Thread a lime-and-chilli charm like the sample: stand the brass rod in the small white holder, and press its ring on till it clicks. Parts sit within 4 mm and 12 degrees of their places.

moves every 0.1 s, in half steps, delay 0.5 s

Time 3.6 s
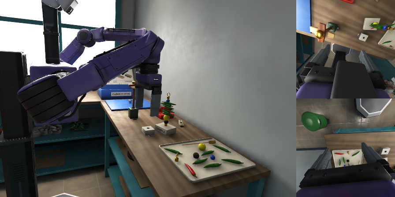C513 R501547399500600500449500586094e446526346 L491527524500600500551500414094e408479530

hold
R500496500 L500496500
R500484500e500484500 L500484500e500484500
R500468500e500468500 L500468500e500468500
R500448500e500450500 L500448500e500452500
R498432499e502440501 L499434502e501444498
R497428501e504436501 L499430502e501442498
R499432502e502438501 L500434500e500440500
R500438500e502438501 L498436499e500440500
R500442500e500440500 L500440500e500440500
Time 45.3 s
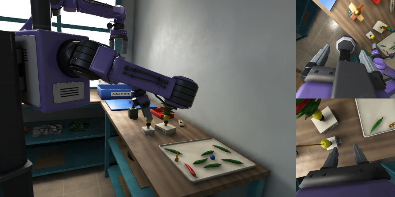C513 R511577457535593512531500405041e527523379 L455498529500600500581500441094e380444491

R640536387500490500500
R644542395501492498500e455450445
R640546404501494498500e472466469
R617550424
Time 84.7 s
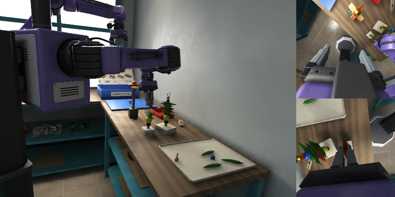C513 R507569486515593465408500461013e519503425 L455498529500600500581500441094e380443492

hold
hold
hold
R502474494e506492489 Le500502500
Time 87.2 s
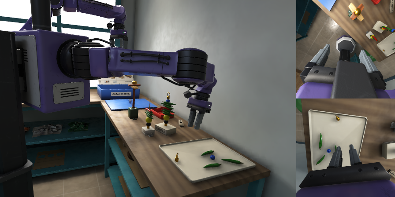C513 R561579439482598488443500582025e529506376 L455498529500600500581500441094e380444491

hold
hold
hold
hold
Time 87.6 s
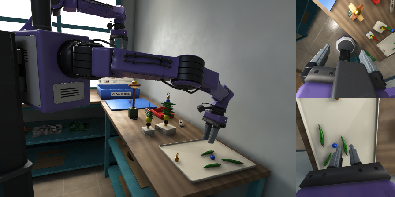C513 R576593436482598491457500590025e529511385 L455498529500600500581500441094e380444491

R500522500
R500542500
R500556500
R500554500e498532518
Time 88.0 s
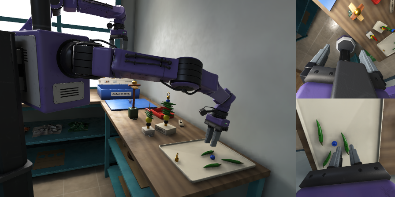C513 R577594436483598492456500590025e529511386 L455498529500600500581500441094e380444491

R500542500e497524514
R500530500e496516507
Re497508503
hold
hold
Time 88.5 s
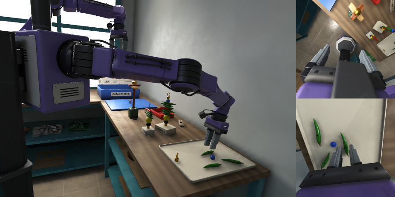C513 R577599436482598492456500590025e529514389 L455498529500600500581500441094e380444491

hold
R500500500
R500500500500500500484
hold
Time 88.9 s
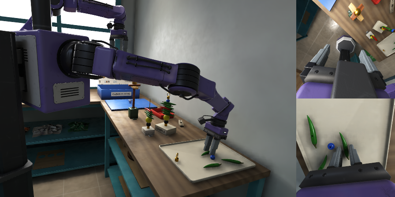C513 R577604436483598492456500590025e529516390 L455498529500600500581500441094e380444491

hold
hold
R500500500500500500495
hold
hold
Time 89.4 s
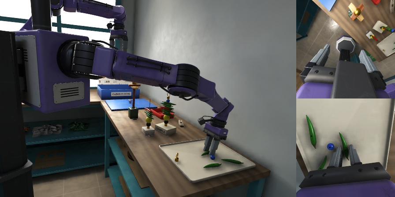C513 R577604436483598492456500590014e529517390 L455498529500600500581500441094e380444492

R496472501
R490444505
R465410516500492500500
R437392529500480500500
R413390544500460500500
R402398553500444500500e498464470
R397412560499428502500e499474489
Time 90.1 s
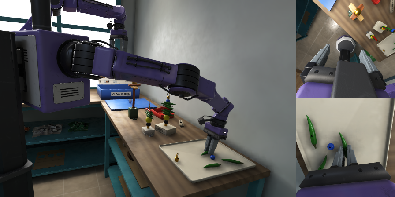C513 R576601437483598492456500590014e529515388 L455498529500600500581500441094e380444492

R398422564497420501500e500480506
R399430567497414501500e502482520
R400434571498412499500
R401438574500412500500
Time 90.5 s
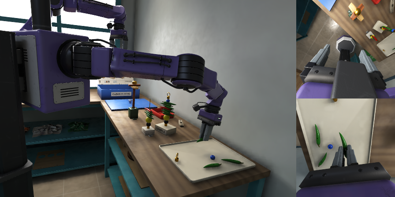C513 R564584443485598489439500579014e529507381 L455498529500600500581500441094e380444492

R401440578500412500500
R405444582499412502500
R406444584499412502500e498482569
R408446589499414502500e494482580
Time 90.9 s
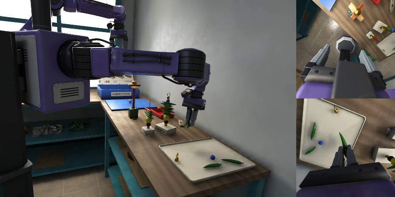C513 R551574452491598484414500551014e529504382 L455498529500600500581500441094e380444492

R408444596500420500500e489484587
R406444603500432500500e482480602
R408444608500446500500e474476607
R420452599500466500500e470476600
